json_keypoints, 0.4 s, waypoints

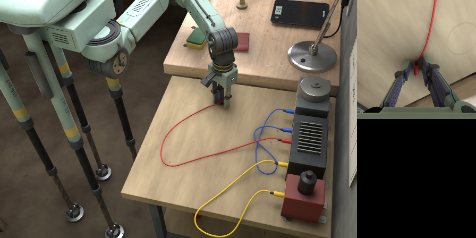R 573 122 21, 0 0 -100, -90 43 0, 28. Base. Camera 910 -767 968, -34 59 -74, 90 43 -8
{"arm": {"points": [573.7, 122.2, 141.4, 595.2, 112.0, 21.3, 551.7, 133.0, 21.4]}, "base": [0.0, 0.0, 0.000]}

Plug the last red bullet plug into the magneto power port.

{"arm": {"points": [573.8, 122.1, 138.5, 582.8, 117.9, 18.5, 564.5, 126.7, 18.5]}, "base": [0.1, 0.0, 0.000]}
